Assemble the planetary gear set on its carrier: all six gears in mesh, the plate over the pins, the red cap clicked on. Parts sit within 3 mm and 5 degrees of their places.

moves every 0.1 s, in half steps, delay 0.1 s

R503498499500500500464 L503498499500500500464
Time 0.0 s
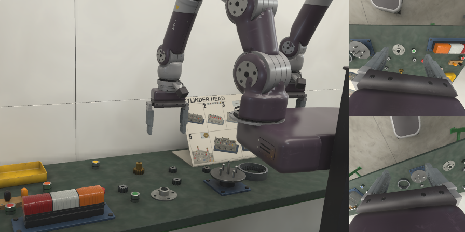C515 R589586550500600500404500470094e617468528 L499595541500600501404500470094e522477514

hold
hold
hold
hold
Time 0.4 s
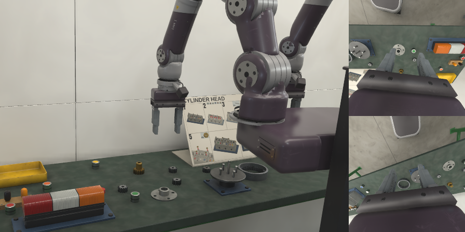C515 R589585550500600500404500470058e617468528 L499595541500600501404500470058e522478514

hold
hold
hold
R504498495 L504496495
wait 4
L503498499 B504501502
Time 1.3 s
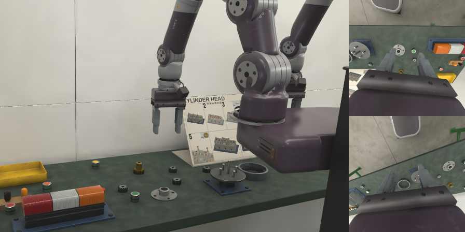C515 R589585550500600500404500470058e617467528 L499595540500600501404500470058e523477514

B514505508
B528510517
L495502506498500499500 B540514524
R492502512 B549517530
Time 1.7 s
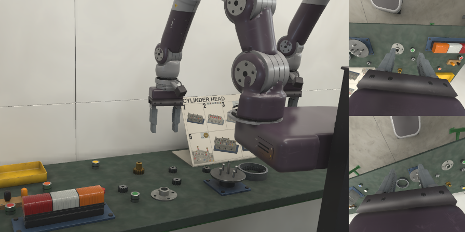C515 R586585553500600501405500468058e612467533 L496594541499600501405500468058e518477517

B554519533
B555520533
B552519531
B545516527
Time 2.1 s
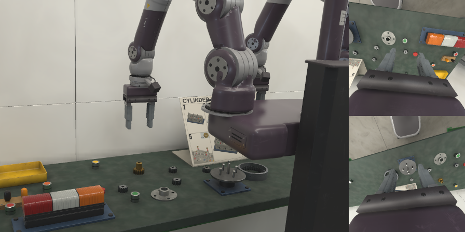C515 R563585571500600500408500460058e593467552 L475595552500600500408500460058e501477527

B534512521
B520507512
hold
hold
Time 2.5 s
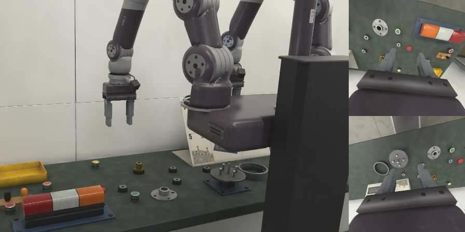C515 R548585581501600500411501454058e580467563 L460595556500600500411500454058e489477533

hold
hold
hold
hold
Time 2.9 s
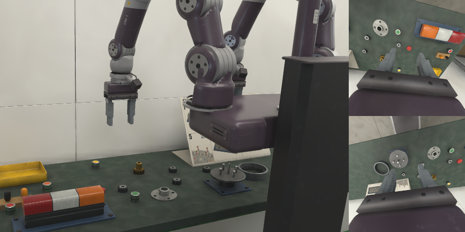C515 R549585580500600500411500454058e579467564 L462595554500600500411500454058e489477533

hold
hold
hold
hold
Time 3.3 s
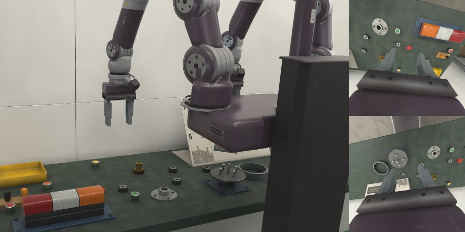C515 R548585581501600500411500454058e579467564 L461595555500600500411500454058e489477534

R485526507 L503532512500502500500
R465554517 L502568528500506500500
R451574526500498500500 L501592540500508500500
R445582529 L502600546500510500500
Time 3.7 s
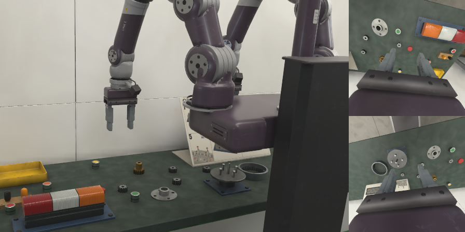C515 R545591582501600500411501454058e573471567 L462602558500600500410500456058e485482538

R446588527 L504604545502510501500
R448586524500498503500 L507602542502510501500
R449584522 L508600540502508501500
R448584524502498504500 L508600540502508501500
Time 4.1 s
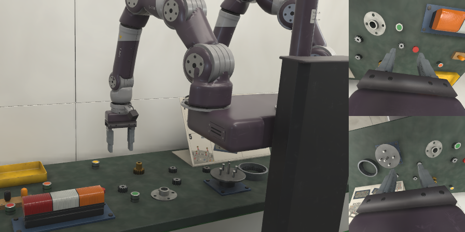C515 R533609588501600499412501453058e557487575 L461624567501600499408500462058e479501551

R447586526 L505594538502508501500
R444588526500498503500 L504580535502508501500
R444586526 L504548522
R445584525500498503500 L504520508
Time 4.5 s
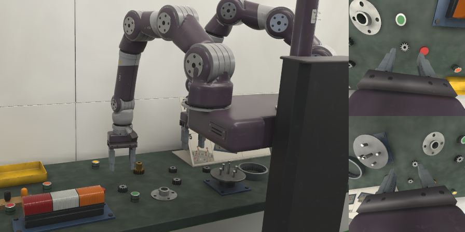C515 R522627593501600499412501452058e547506580 L462643575501600499406500467058e477520559

R453576520
R460562518502498504500
R475540511 L503498500
R488516506
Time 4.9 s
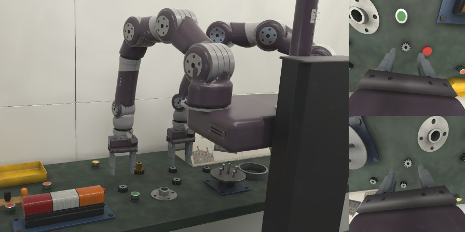C515 R512644598501600499413500451058e541524583 L462646576500600500405500468058e477522560

hold
hold
R503498500
hold
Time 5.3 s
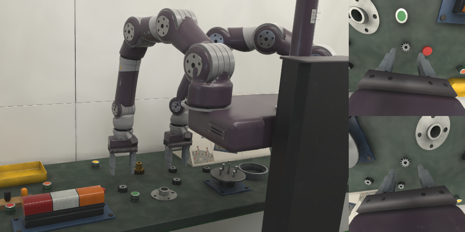C515 R510646599500600500413500451058e540527583 L462646576500600500405500468058e477522560

R503504500 L503502500
R506524499500498500500 L504522501
R508546499 L506546502
R508558499 L504558501502502501500
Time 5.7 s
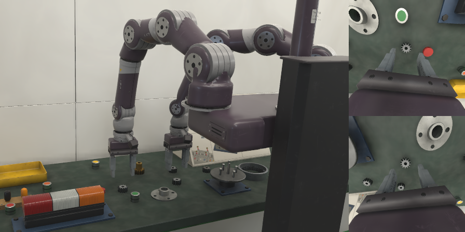C515 R510649599500600500413500450058e540529583 L462650577500600500405500468058e477524560

R504558501 L504554501
R503548500 L503546500
R504536498 L503534500
R503518500 L503518500
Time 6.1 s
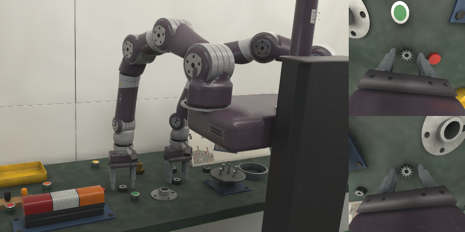C515 R511661599500600500413500450058e540541583 L462661577500600500405500469058e476535561

hold
hold
R502498497500500500460 L501498498500500500460
R501498498500500500460 L501498498500500500460
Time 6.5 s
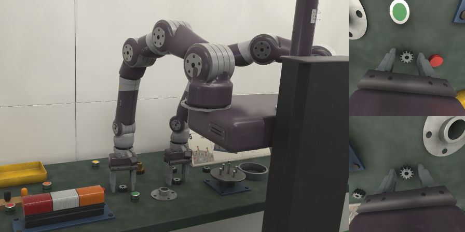C515 R511663599500600500413500450055e540543583 L463662577500600500405500469058e476538562

R503498500500500500460 L503498500500500500460
L503498500500500500490
L503498500500500500490
L503498500500500500490
R501498498
hold
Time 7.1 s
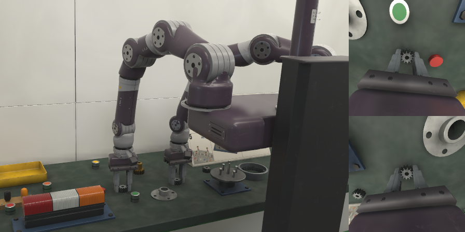C515 R511663599500600500413500450033e540543583 L462663577500600500405500469033e476538562

hold
hold
hold
R503464500 L501464498
R506430499 L504432498
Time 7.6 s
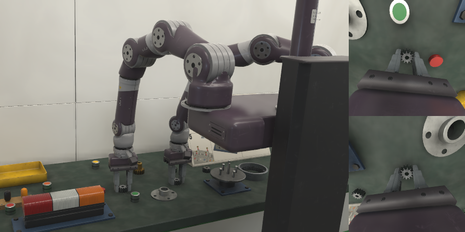C515 R511663599500600500413500450033e540543583 L463663577500600500405500469033e476538562

R516408502 L513416502
R534406500 L530418507500498500500
R560420506 L557436517
R583438511 L580458526497496500500
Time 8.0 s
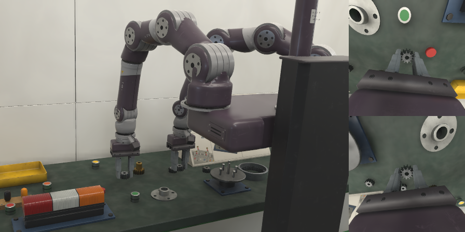C515 R514646599499600500413499450033e542526584 L465648578500600501405500468033e479523561

R597446513501502498500 L595472532497494500500
R602450512 L601476534
R605456512500502497500 L603478532501496498500
R608464511 L603478532501494498500
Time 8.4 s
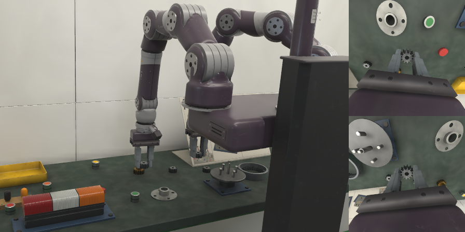C515 R532635602499600501413499451033e550511588 L483641584499600499406499465033e492516568

R611474511 L603480532501494498500
R611484511500502500500 L601480534501496498500
R612490512500504500500 L603480535500496500500
R611492514 L603478535500494500500
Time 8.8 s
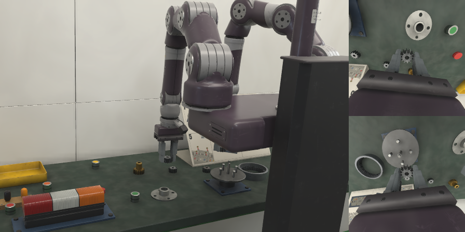C515 R554629604499600500413500451033e563503595 L503637591499600500408499462033e509513573

R611494514498502499500 L601478534501494498500
R611494514 L603480532500496497500
R609492513 L603480532500496497500
R608492511501502498500 L601480534501494498500
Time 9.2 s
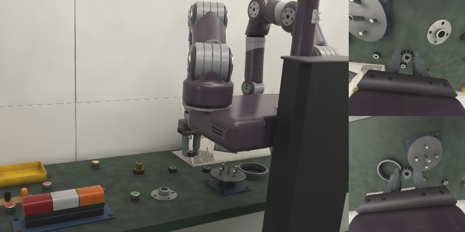C515 R577628608499600500412499453033e579501604 L524633599499600500409499458033e525510574

R587494509 L599480534501494498500
R565496505 L595482532501496498500
R535498503 L577496523501496498500
L551510515
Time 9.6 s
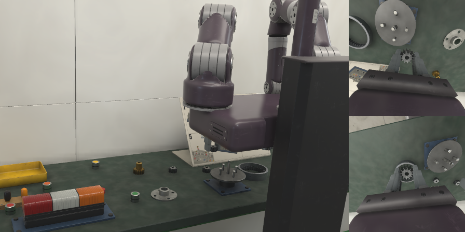C515 R596627610499600500412499453033e596500609 L545630606499600500411499455033e539510574

L525518506
R498496496 L509518501
L501512498500500500500
Re495500521
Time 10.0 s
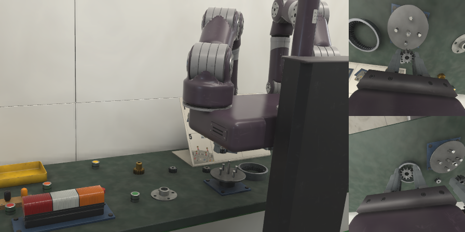C515 R597627610500600500412500453033e597500609 L552633609500600500411500454033e544515575

Re495502521 Le498502499
hold
L498498499
hold
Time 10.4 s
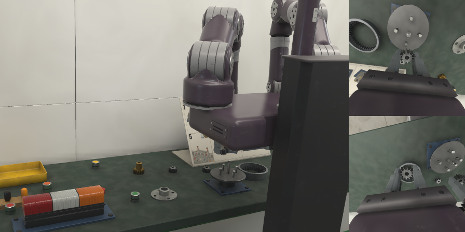C515 R597627610500600500412500453033e597500611 L553633609500600500411500454033e544516575

hold
hold
R497498498 L498498496
R494498498 L495498496
hold
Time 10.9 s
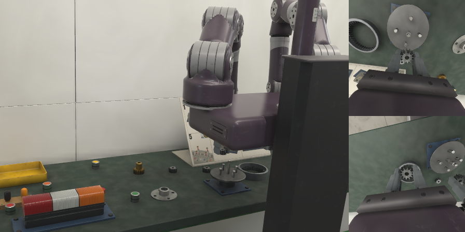C515 R597627610499600500412500453033e597500611 L552634609500600500411500454033e544516575

hold
hold
hold
L511520491501500498500
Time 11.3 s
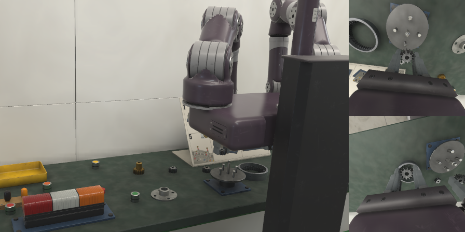C515 R597627610499600500412500453033e596500611 L552634609500600500411500454033e543516575

L519542487
L515542489
L506528495
L500520497
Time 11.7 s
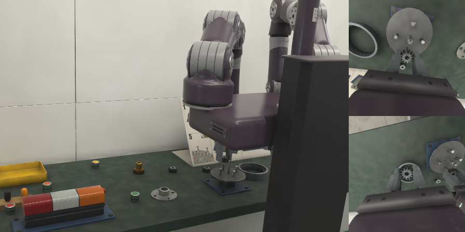C515 R597627610499600500412500453033e596500611 L555641607500600500411500454033e546521576

L498518496
L498510499
hold
hold
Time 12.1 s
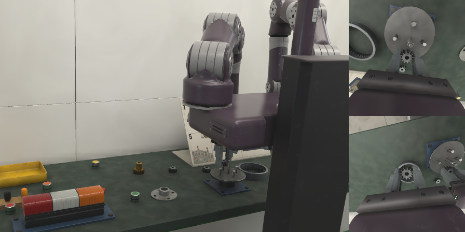C515 R597627610500600500412500453033e596500611 L555644607500600500411500454033e546525576

hold
L500510497
L500522497
L500522500
L500518500501500498510
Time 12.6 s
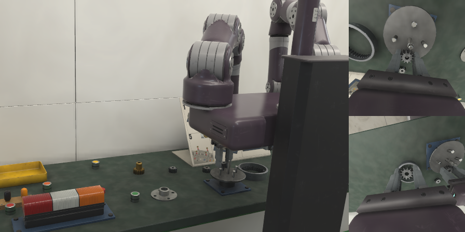C515 R597627610499600500412500453033e596500611 L555647607500600500411500454033e546527577

L501508498501500498509
L498504496
hold
hold
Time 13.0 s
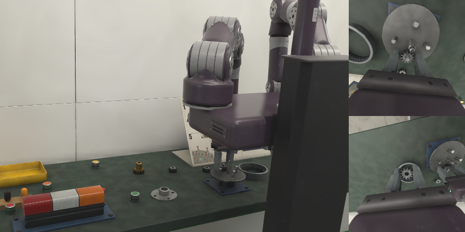C515 R597627610499600500412500453033e596500611 L555650607501600500411501454042e546530577

R500496497
hold
hold
hold
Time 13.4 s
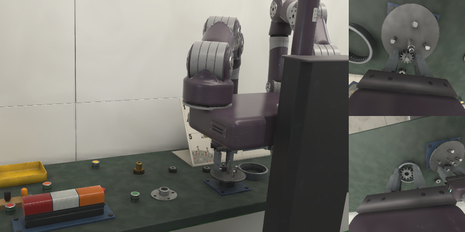C515 R597627610499600500412500453033e596500611 L555650607501600500411501454042e546530577

L500462497
R498498496 L497426498499500502500
R487498491 L488408499
R475498484 L476416500499500502506
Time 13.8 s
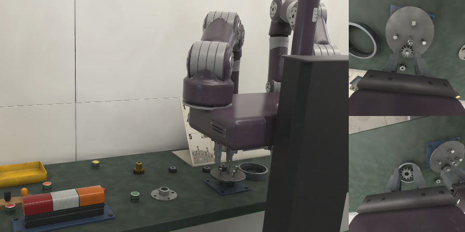C515 R597627610499600500412499453033e596500611 L554640608500600500411500454042e545523576

R462498480 L448446504
R455500477 L423478508500498500500
R449500475 L403502511500496500500
R450500474 L393510514
